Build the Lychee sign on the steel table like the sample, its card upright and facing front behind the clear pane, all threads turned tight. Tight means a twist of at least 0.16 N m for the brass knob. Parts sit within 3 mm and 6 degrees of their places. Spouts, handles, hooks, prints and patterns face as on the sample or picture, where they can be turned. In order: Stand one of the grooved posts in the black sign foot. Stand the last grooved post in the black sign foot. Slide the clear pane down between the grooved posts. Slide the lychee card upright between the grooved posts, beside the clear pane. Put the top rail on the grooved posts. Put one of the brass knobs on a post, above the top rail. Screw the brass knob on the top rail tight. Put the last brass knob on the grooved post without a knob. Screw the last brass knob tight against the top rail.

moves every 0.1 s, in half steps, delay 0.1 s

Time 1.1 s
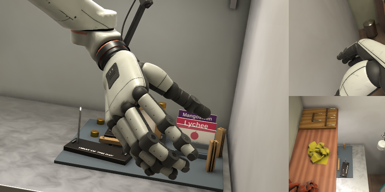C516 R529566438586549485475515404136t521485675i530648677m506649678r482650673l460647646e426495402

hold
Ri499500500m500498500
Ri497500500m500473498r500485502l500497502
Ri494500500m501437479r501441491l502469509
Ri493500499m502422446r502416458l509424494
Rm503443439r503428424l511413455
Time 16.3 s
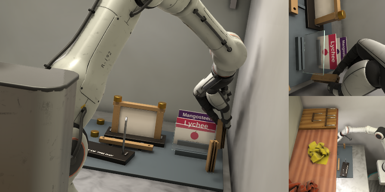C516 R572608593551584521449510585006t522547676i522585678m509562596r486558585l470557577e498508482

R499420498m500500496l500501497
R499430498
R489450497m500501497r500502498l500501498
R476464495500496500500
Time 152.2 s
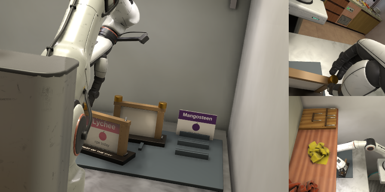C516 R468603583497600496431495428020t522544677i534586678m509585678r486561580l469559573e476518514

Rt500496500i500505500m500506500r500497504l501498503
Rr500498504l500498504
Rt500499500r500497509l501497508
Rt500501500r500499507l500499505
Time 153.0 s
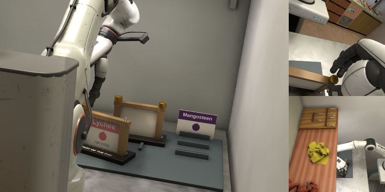C516 R468603583497600497435495424029t522541677i534591678m509592678r486558590l469557581e475518514

R497498499499420498500l501500502
R497498499499420498500r500499502
R498498497498414497500l501499501
R498498497498406497500
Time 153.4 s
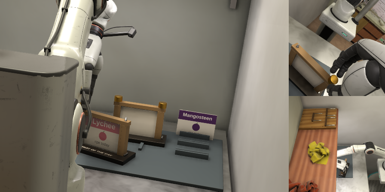C516 R468603583498600497487496401029t522541677i534591678m509592678r486558593l470556584e467522517

R495498496498398497500
R498498497498398497500
R500498496499398498500
R500498496501398497500
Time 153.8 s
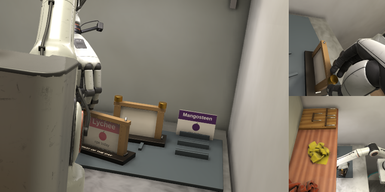C516 R468603583502600496558496419029t522541677i534591678m509592678r486557594l470556584e458514510

R500496496502396499500
R498496497502396499500
R500496496502396499500
R499496494502400499500
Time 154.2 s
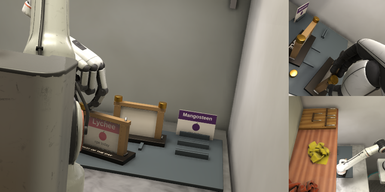C516 R468603583504600498598496483029t522541677i534591678m509592678r486557594l470556584e455500492

R501496495502404499500
R501498495502406499500
R501496495503412501500
R501496495503422501500
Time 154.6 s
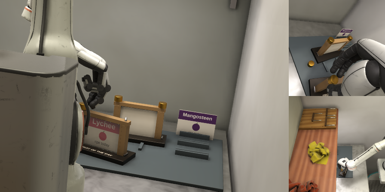C516 R468603583504600501584496554029t522541677i534591678m509592678r486557594l470556584e461490472

R501496495503432501500
R501498497502436503500
R503498498502450503500
R503496498503468501500
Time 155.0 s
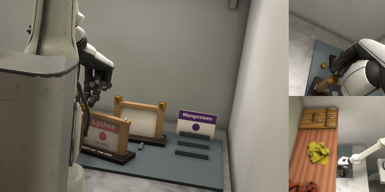C516 R468603582502600502543497590029t522541677i534591678m509592678r486557594l470556584e465488460

R501496497503476501500
R501498497501478502500
R502500499501478502500
R503498501501478502500
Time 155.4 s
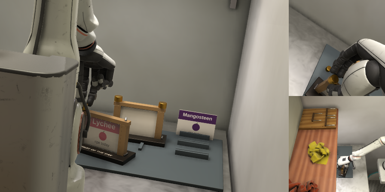C516 R468603582501600503522497597029t522541677i534591678m509592678r486557594l470556584e466487458

R503498498500478500500
R503498498500478500500
R501500497501478502500
R502500499501478502500
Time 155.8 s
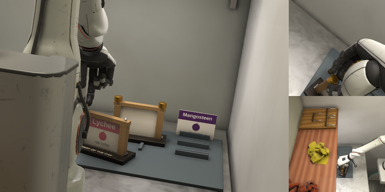C516 R468603582501600503505497600029t522541677i534591678m509592678r486557594l470556584e467487458

R502498499500476500500
R502498499500474500500
R501498497501474502500
R501498497501476502500
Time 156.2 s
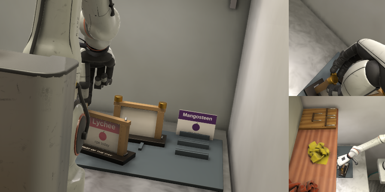C516 R468603582500600504487496599029t522541677i534591678m509592678r486557594l470556584e468487460

R500498500500476500500
R500500500500474500500
R502500499500476500500
R503498498501468502500
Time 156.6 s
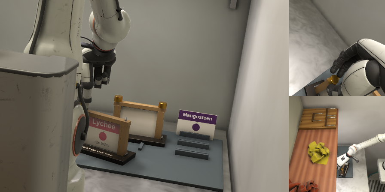C516 R468603583499600504468496595029t522541677i534591678m509592678r486557594l470556584e469488462

R501498497499450503500
R503498501498438501500
R503500501498432501500
R502502499498422501500
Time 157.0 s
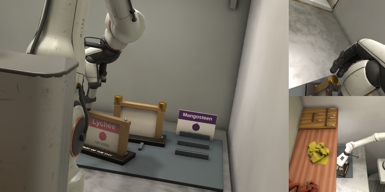C516 R468603583498600503438496578029t522541677i534591678m509592678r486557594l470556584e473490470

R502502499498410501500
R503502501498404501500
R503502501496408500500t500504500i500497500m500496500
R502502499496438500500t500506500i500495500m500494500
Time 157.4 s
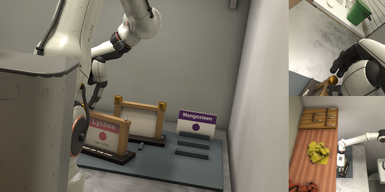C516 R468603583496600503403495524029t522541677i534591678m509592678r486557594l470556584e479498488

R501502497496472500500i499495500
R501500495497490499500t499500500i499494500m500494500
R501500497497506499500i500494500m500494500
R501500497498542501500t500504499i500499499m500498499
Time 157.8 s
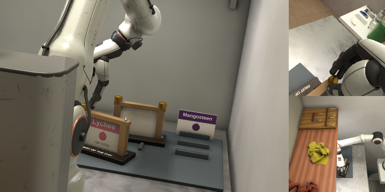C516 R469603583496600500400496494020t521545677i534586678m509586679r486557594l470556584e480503497

R502500496500578500500t501512497i499498499m500498498r500501497l500500498
R501500495502592499500t502518495i499496498m500496497r500500496l500500496
R499500494502596499500t502518495i499493498m500493497r500500496l501501496
R499498494503590501500r500500496l501501496
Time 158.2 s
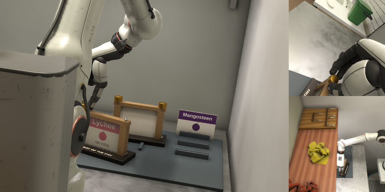C516 R468603583496600500409496541018t521546677i533585678m509585678r486557592l470556582e478496485

R499498494504582500500t502516496r500500496l501501496
R497500495503574498500r500500496
R498498497503556498500r500501496l500501497
R498498497502538499500r500501496l500501497
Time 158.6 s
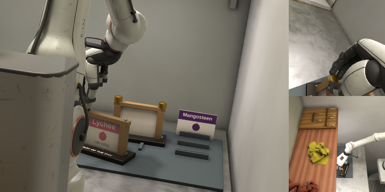C516 R469604583497600502450496587017t521547677i534585678m509585678r486557587l470557577e472489468

R498500497501530497500
R498500497501530497500r499501496l500501497
R498500497502528499500
R501500497502528499500
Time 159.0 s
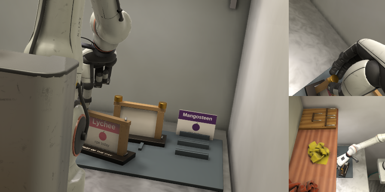C516 R468604583498600503474496597017t521547677i534585678m509585678r486558582l470558574e469488462

R499500498499528498500r500502499l500501499
R498500497499526498500
R498500497502524499500
R499500498502522499500r499502499
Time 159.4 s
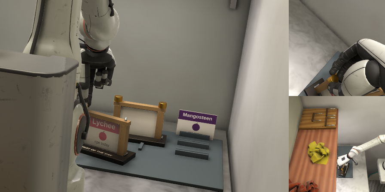C516 R469604582499600503495497600017t521547677i534585678m509585678r486560580l469559572e468487459

R499500498500522500500
R499500498500522500500
R499500498500522500500
R499500498499520498500
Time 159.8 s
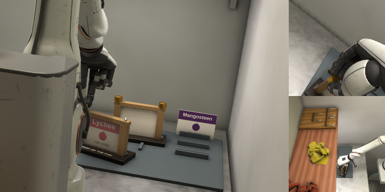C516 R469604582500600504512496599017t521547677i534585678m509585678r485561580l469560572e467487458

R499500498499520498500
R499500498500522500500
R499500498500528500500
R499500498499540498500
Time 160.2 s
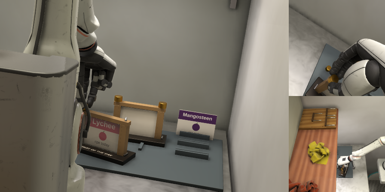C516 R468604582501600503528497596017t521547677i534585678m509585678r485561580l469560572e466487458

R497500499501548497500
R497500499502552499500
R499500498500562500500
R498500501499576498500
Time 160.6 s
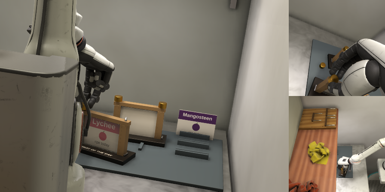C516 R468604582502600504559496581017t521547677i534585678m509585678r485561580l469560572e464488462

R498500501499586498500
R498500501499592498500
R500500500497592499500t503515496
R501500502497598499500
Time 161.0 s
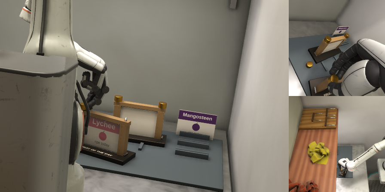C516 R468603583504600502595495531017t522547677i534585678m509585678r485561580l469560572e459492478

R501500502498600501500
R503500501498602501500
R503500501498602501500
R503500501498602501500
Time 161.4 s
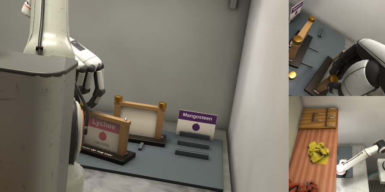C516 R468603583504600499590496457017t523547677i534585678m509584678r485561580l469560572e455504499

R504500500499602503500
R504500500499604503500
R505500497499602503500
R505500497499596503500
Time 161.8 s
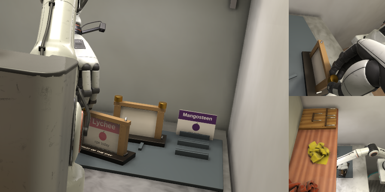C516 R468603583503600496534495406017t523547677i534585678m509584678r485561580l469560572e460519515

R505500497499590503500
R505500497502588503500
R504500495502586503500
R504498495502576503500t501510497i499495498m499496498
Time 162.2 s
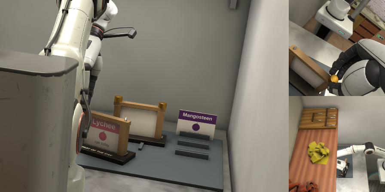C516 R468604584500600495465496406017t523547677i534585678m509584678r485561580l469560572e470522518

R502498496502548503500t500503500i500499500m500499500
R502498496502524503500t500499500i500501500m500501500
R501500497501510502500t501499500i500502500m501501500
Rt501499500i500503500m500502500
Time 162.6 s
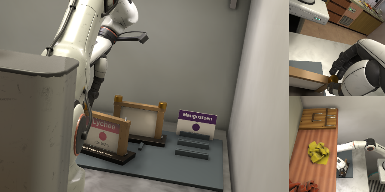C516 R468603583498600496432495427019t522545678i534586678m509585678r485561580l469560572e476518514

Rt501498500i500503500m500503500
Rt500495500i500505500m500506500r500499502l500499502
Rt500496499i500503500r500500505l501496504
Rt499498499m500503500r500498505l500498506
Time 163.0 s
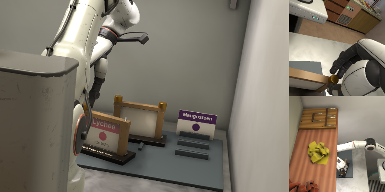C516 R468604583497600496431495428025t523542677i534589678m509589678r485561580l469559572e476518514

Rt499501500r500497509l502497505
Rt499501500l501499507
R501496497501490502500i499500500r500501505l501499506
R501496497500460500500r500500503l500501504
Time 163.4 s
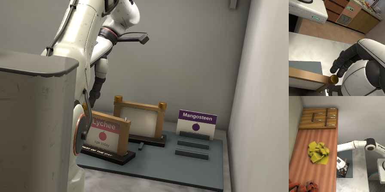C516 R468604583497600496431495428029t522541677i534591678m509592678r486557589l469555580e476518514

R499498498500432500500r500500503l501500502
R495498499499420498500r500499502
R496498498499416498500r500499502
R498498497499412498500
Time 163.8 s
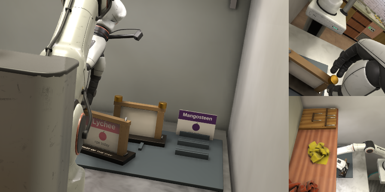C516 R468603583498600496468496405029t521541677i533591678m509592678r486558593l470555584e470521517

R499498498498406497500
R498498497500402496500
R497500495500398496500
R500498496501398497500
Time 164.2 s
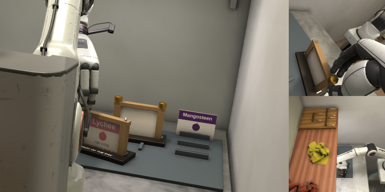C516 R468603583501600496537496407029t521541677i533591678m509592678r486557594l470555584e460518514

R500496496499396498500
R500496496499396498500
R500496496501396497500
R500496496503400498500
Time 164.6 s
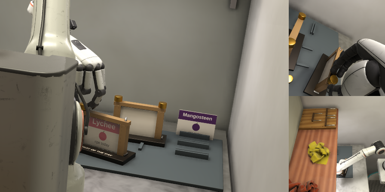C516 R468603583503600497592496461029t521541677i533591678m509592678r486557594l470555584e455504498

R500496496503402501500
R500498496502404499500
R501498495502406499500
R501496495503408501500
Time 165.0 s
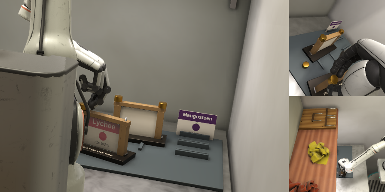C516 R468603583504600500594496535029t521541677i533591678m509592678r486557594l470555584e459492478

R502496496504418502500
R501496497504432502500
R501498497501436502500
R502498496501448502500
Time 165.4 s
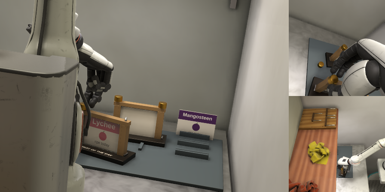C516 R468603583503600502556497583029t521541677i533591678m509592678r486557594l470555584e464488462

R503496498503464501500
R502496499503474501500
R501498497501478502500
R501498497501480502500
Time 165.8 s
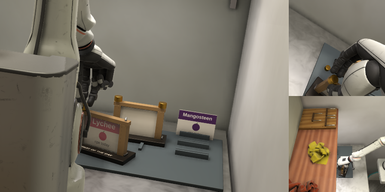C516 R468603582502600503527497596029t521541677i533591678m509592678r486557594l470555584e466487458

R502498499501480502500
R502498499501478502500
R503498498501478502500
R503500498501478502500
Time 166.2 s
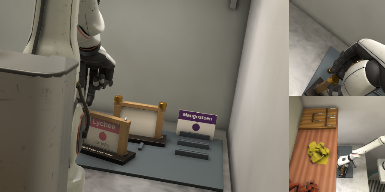C516 R468603582501600503511496599029t521541677i533591678m509592678r486557594l470555584e467487458

R502500499500478500500
R500498500500476500500
R502498499501476502500
R501498497501476502500
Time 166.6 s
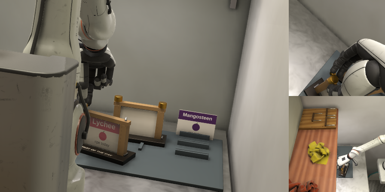C516 R468603583500600504494496600029t521541677i533591678m509592678r486557594l470555584e468487459

R501498497500474500500
R500498500500474500500
R502500499500476500500
R501500497501476502500
